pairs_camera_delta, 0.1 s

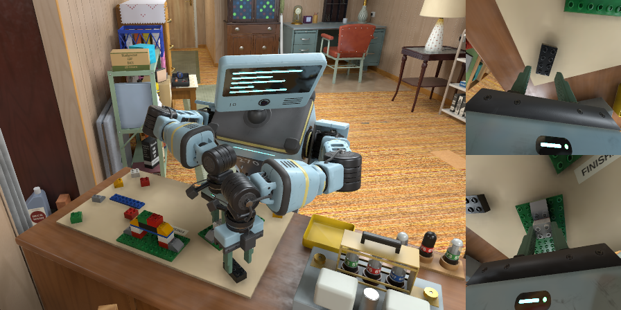R -36 197 984, 0 89 45, -69 -33 64, 30. L 13 266 838, -2 88 47, 82 -26 51, 48. Base. Camera 682, 0 -89 -46

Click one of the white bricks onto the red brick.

R: position x=+0 y=+3 z=+1 rotation rx=+0.2 ry=-0.1 rz=+0.1 grip=-30 | L: position x=+0 y=+1 z=+0 rotation rx=+0.1 ry=+0.0 rz=+0.0 | base forward=+0 left=+0 turn_left=+0.0
